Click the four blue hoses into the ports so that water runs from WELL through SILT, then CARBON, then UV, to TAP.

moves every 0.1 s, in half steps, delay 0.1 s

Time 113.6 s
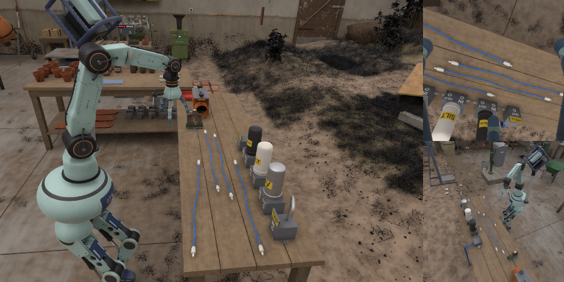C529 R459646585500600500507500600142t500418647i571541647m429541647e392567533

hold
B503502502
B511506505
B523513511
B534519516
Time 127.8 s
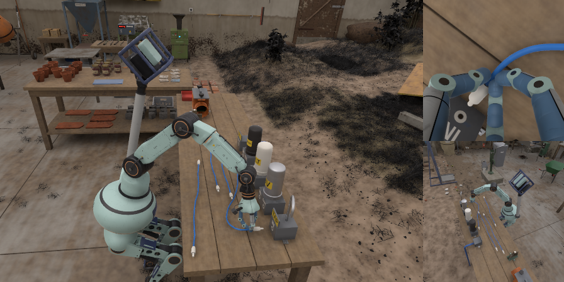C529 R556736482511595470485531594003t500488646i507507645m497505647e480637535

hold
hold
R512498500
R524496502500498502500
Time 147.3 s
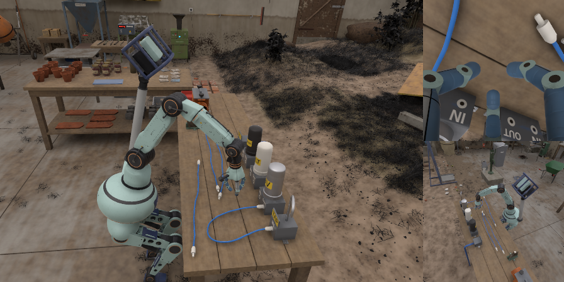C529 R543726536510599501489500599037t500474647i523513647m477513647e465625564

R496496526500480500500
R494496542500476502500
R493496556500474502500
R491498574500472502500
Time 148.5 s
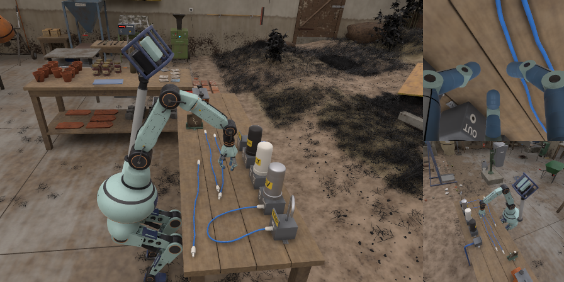C529 R537725586507600505440500580037t500474647i523513647m477513647e458620577

R485502618500474502500
R485502618502472502500
R485500616502472502500
R485500618502474502500
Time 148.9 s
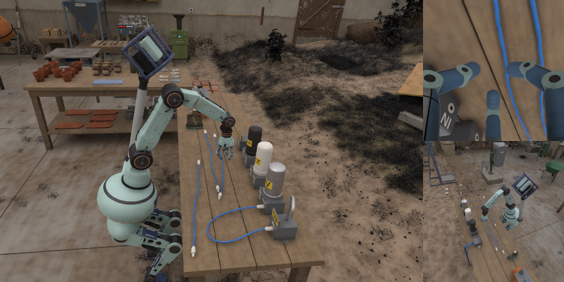C529 R533725615504600506423499564037t500474647i523513647m477513647e459622583

R485500618502474502500
R485500618502474502500
R487500616502474502500
R485500618502472502500
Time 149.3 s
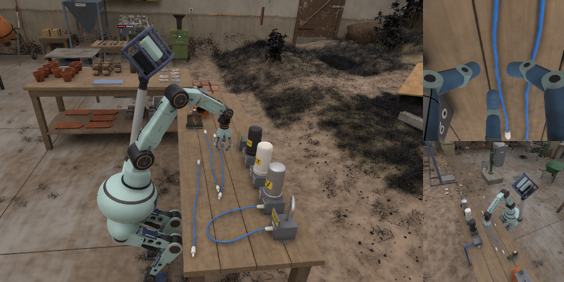C529 R530725641501600506412498548037t500474647i523513647m477513647e463626592

R485502618502472500500
R485502618502474500500
R485502618502474502500
R485506618502474502500
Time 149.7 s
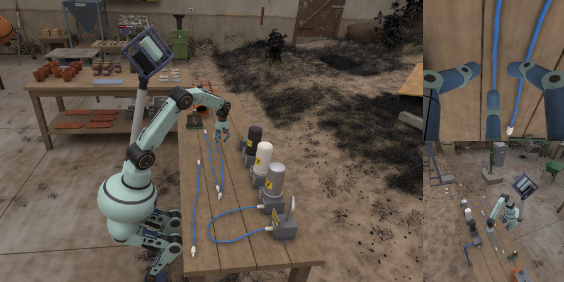C529 R526725667499600506404497529037t500474647i523513647m477513647e468633604

R485514612502474502500
R487520602502474502500
R489522590502472502500
R491522572502472500500
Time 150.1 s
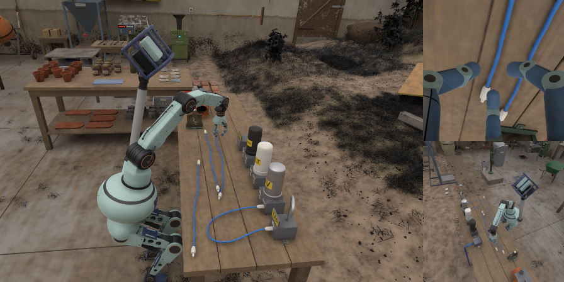C529 R523728690496600506401495509037t500474647i523513647m477513647e471645620

R495520554502474500500
R496516536500474502500
R498510524500476502500
R500504512502486500500
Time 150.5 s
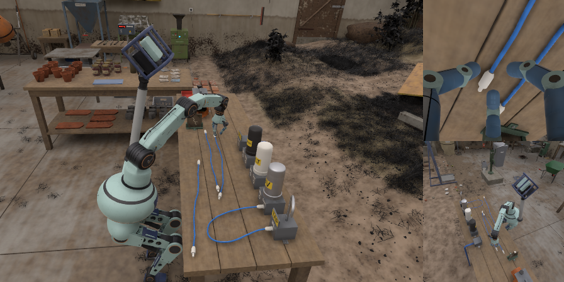C529 R522732701494600505401494489037t500474647i523513647m477513647e473656630

hold
hold
hold
R494510500
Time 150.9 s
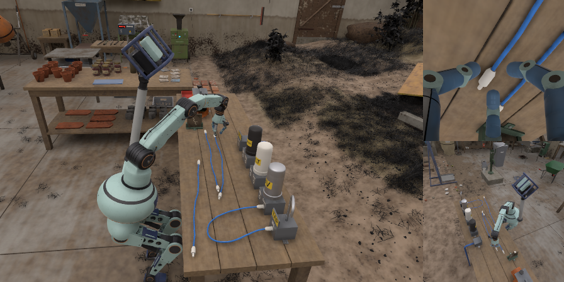C529 R522732702494600505401495485037t500474647i523513647m477513647e473658631

R488522502
R488526502500498500500
R490528502
R492528502
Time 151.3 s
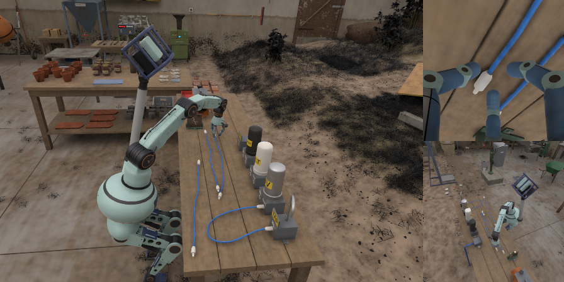C529 R520737702494600505401495484037t500474647i523513647m477513647e473658631

R492528500t500506500i495497500m505498500
R496522500
R498520500t500506500m505498500
R500512500t500506500i495497500m505497500
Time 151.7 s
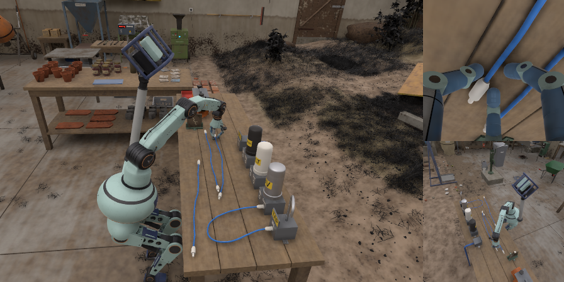C529 R519742702494600505401495484028t500479647i519511647m481511647e473658632

Rt500506500i495497500m504497500
Rt500506500i495497500m504497500
R500506500t500506500i495497500m505497500
Rt500506500i495497500m505497500
